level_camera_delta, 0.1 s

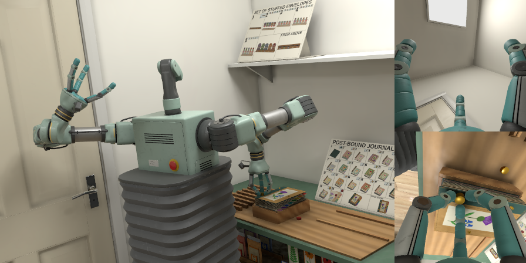R 212 642 1954, 4 100 0, 93 -4 36, 19, tips 0 -17 148, 16 9 147, -16 9 147. L -360 36 1567, 64 -75 16, 76 64 -8, 142, tips 0 82 147, 71 -41 147, -71 -41 147. Base. Camera 756, -2 17 98, 99 11 0

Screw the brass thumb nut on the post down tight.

R500502500500486500481t500505500i495497500m505497500 L500500500 B500500500
